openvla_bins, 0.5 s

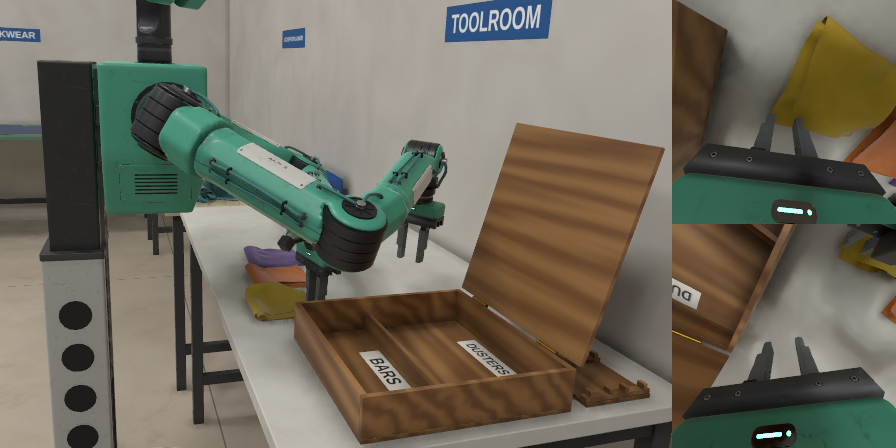R 160 65 1380, -9 96 28, -86 -22 47, 33. L -44 160 1382, -7 95 29, -54 -28 79, 27. Base. Camera 1378, 4 -97 -24

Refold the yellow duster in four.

128 128 128 128 128 128 76 129 135 118 132 179 144 74 128 128 128
